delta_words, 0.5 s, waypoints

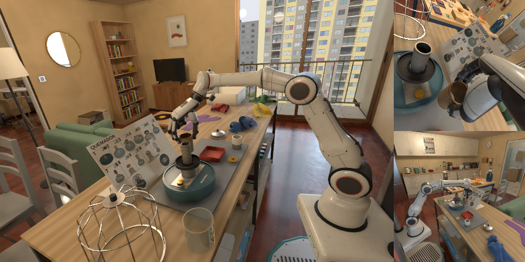R -91 417 880, 0 100 0, -96 0 -29, 58, tips 21 25 177, 34 103 178, 9 104 178, -15 61 79, -31 60 72. Camera 1426, -3 40 92, 100 8 0

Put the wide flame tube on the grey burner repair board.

R left 1 down 97 away 41 tipaway 0 close 15t501516498i499492499m500492498r500501500l501500500
